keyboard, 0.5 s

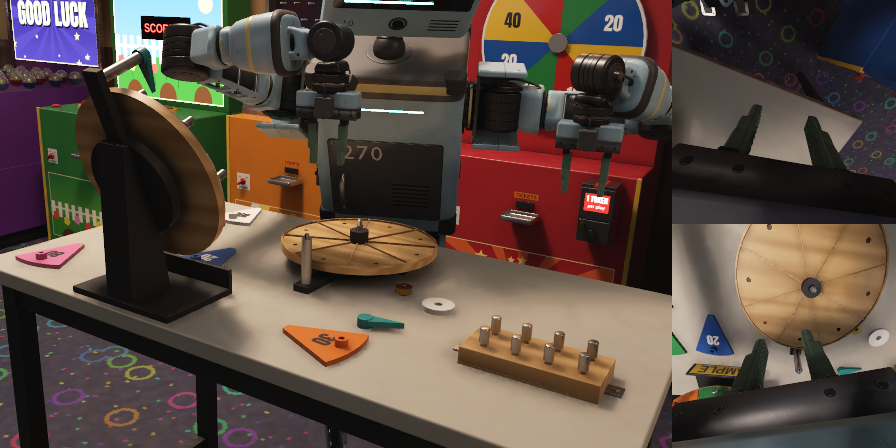R -9 256 1286, -1 100 -2, 97 0 -23, 41. L 466 298 1276, 0 100 0, 92 0 -40, 52. Base. Camera 1304, 1 29 96, 100 -3 0

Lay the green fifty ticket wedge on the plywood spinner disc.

R> a123 f49 w11 k2 e4 j1 x1
